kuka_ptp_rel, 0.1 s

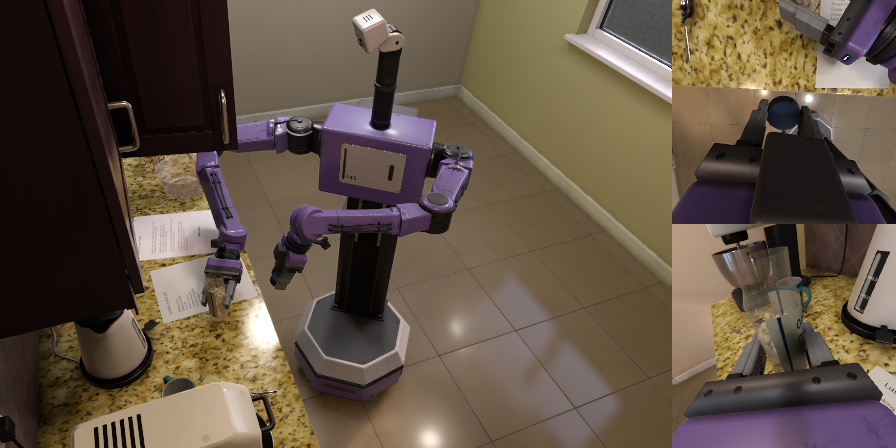R joints 82 75 73 112 -31 36 101, 625 -314 1027, 96 14 -24, 15 -99 0, 51. L joints 96 -2 89 67 69 83 165, 537 -164 1077, 17 -32 -93, -88 -48 1, 44. Torso joints 815. Camera 1444 147 2147, -73 -14 -67, -24 97 6

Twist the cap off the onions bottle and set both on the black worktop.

R: PTP_REL {A1 -2.61, A2 -0.74, A3 2.20, A4 -3.01, A5 -3.05, A6 -2.03, A7 3.77}
R: GRIP(41.5)
L: PTP_REL {A1 -2.05, A2 -2.29, A3 -0.50, A4 -3.13, A5 -0.44, A6 -2.08, A7 -0.28}
L: GRIP(33.9)
